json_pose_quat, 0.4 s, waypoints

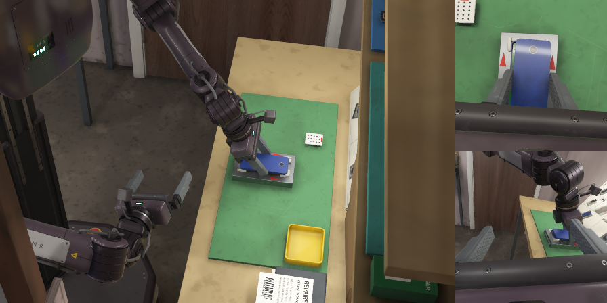R 382 26 176, -28 96 -7, 90 29 32, 110. L 481 292 57, 39 31 -87, 44 -89 -11, 51. Base. Camera 1054 -736 1369, -37 56 -74, 82 58 3
{"right": {"position": [0.382, 0.026, 0.176], "rotation": [0.473, -0.338, -0.649, -0.491], "gripper": 0.110}, "left": {"position": [0.481, 0.292, 0.057], "rotation": [0.111, -0.944, -0.205, -0.233], "gripper": 0.051}, "base": [0.000, 0.000, 0.000]}

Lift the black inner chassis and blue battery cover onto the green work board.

{"right": {"rotation": [0.473, -0.339, -0.649, -0.490]}, "left": {"position": [0.482, 0.291, 0.059], "gripper": 0.042}, "base": [0.000, 0.000, -0.001]}
